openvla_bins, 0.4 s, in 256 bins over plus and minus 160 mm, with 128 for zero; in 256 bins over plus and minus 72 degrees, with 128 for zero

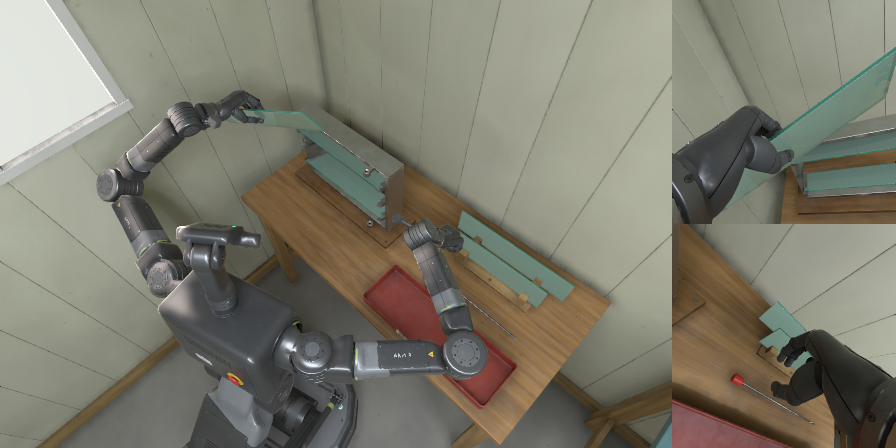R 322 81 1245, 20 62 76, 73 -61 31, 31, tips 15 24 124, 24 70 125, 6 70 126, -10 40 66, -22 39 59. L -218 -314 1208, 63 26 73, -39 92 1, 0, tips 15 -37 124, 20 -53 125, 4 -51 126, -12 -50 120, -27 -48 109. Base. Camera 1260, -10 -55 -83

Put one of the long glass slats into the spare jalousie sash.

128 128 128 128 128 128 131 128 116 130 128 141 130 128 137 130 128 126 138 129 126 132 128 128 128 128 128 128 0 128 128 128 128 128 128 128 128 128 128 128 128 128 128 128 128 128 128
